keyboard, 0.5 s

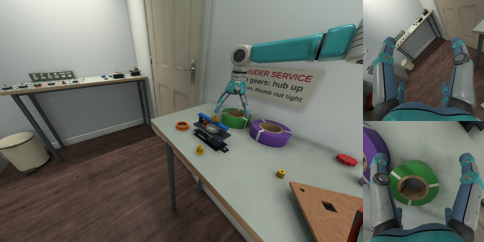R 227 228 510, 0 100 0, -41 0 91, 126, tips 0 -84 117, 84 0 116, 0 84 116, -84 0 116. L -448 -123 11, -23 35 91, 94 -16 30, 126, tips 0 73 123, 73 0 123, 0 -73 123, -73 0 123. Base. Head -32 30. Camera 1240, 0 50 87, 100 0 0

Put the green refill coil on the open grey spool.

R> a1 f1 w1 L> a1 f1 w2 B -20 0 0.0
